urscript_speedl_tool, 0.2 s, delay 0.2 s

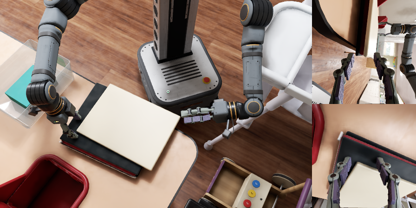R -289 933 414, 18 98 -1, 3 0 100, 60. L 112 941 452, -97 26 -3, -26 -97 -1, 47. Camera 994, 0 88 47, 100 0 0

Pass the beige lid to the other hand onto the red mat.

speedl(in_tool([0.010, -0.001, -0.001, 0.00, 0.00, 0.00]), a=5) # right
rq_move(110) # right
speedl(in_tool([0.000, -0.001, -0.002, 0.00, 0.00, 0.00]), a=5) # left
rq_move(143) # left
